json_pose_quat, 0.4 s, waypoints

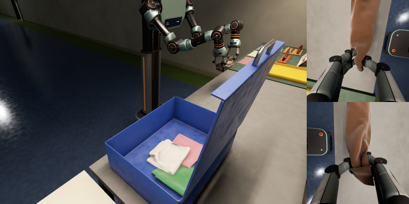R 616 -98 1011, 12 30 -95, 99 8 15, 0, tips 0 -10 146, 12 4 147, -12 6 148. L 617 95 1011, 17 -23 -96, -98 -8 -16, 0, tips 0 9 146, 12 -4 148, -12 -3 147. Base. Camera 1051 -1263 1458, -56 63 -54, 74 67 0
{"right": {"position": [0.616, -0.098, 1.011], "rotation": [0.055, -0.662, -0.732, -0.153], "gripper": 0.000, "thumb": [0.000, -0.010, 0.146], "index": [0.012, 0.004, 0.147], "middle": [-0.012, 0.006, 0.148]}, "left": {"position": [0.617, 0.095, 1.011], "rotation": [0.026, 0.719, -0.679, 0.142], "gripper": 0.000, "thumb": [0.000, 0.009, 0.146], "index": [0.012, -0.004, 0.148], "middle": [-0.012, -0.003, 0.147]}, "base": [0.000, 0.000, 0.000]}

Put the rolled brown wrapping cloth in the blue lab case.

{"right": {"position": [0.616, -0.099, 1.065], "rotation": [0.056, -0.661, -0.732, -0.153], "thumb": [0.000, 0.023, 0.126], "index": [0.012, -0.022, 0.132], "middle": [-0.012, -0.020, 0.133]}, "left": {"position": [0.616, 0.096, 1.066], "rotation": [0.026, 0.719, -0.680, 0.142], "thumb": [0.000, -0.023, 0.125], "index": [0.012, 0.023, 0.132], "middle": [-0.012, 0.024, 0.132]}}
